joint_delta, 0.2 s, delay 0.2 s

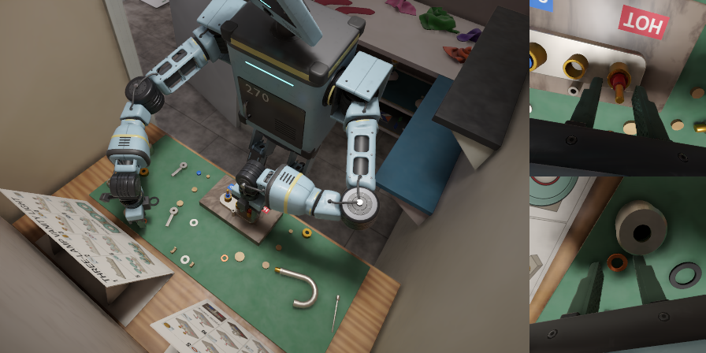R joints 80 21 -86 57 74 -76 80, 572 -180 32, 1 0 -100, -67 -74 -1, 36. L joints 86 34 -97 117 69 -82 85, 356 115 93, 2 0 -100, 1 100 0, 36. Torso joints 498. Base. Camera 805 412 1058, -51 -28 -81, -57 82 7

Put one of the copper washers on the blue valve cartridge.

R494496500490496508496481 L502466505322532544360500 B500500500
